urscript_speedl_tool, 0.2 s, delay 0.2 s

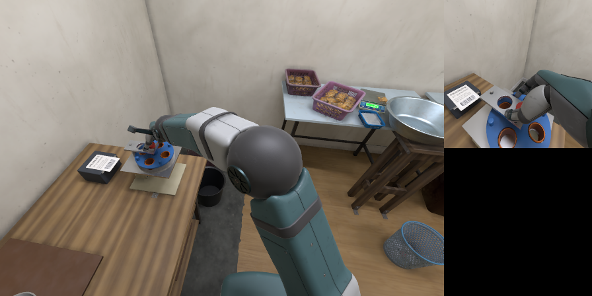R -284 518 523, -55 83 -4, -6 1 100, 21, tips 17 22 125, 15 72 125, 6 44 74. Base. Camera 728, 0 72 69, 100 0 0

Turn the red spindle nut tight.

speedl(in_tool([-0.054, 0.004, -0.038, -0.04, -0.04, 0.02]), a=5)
rq_move(200)
set_thumb([-0.002, -0.005, -0.001])
set_index([0.000, 0.000, 0.000])
set_middle([0.000, 0.000, 0.000])
set_base([0.000, 0.000, 0.00])
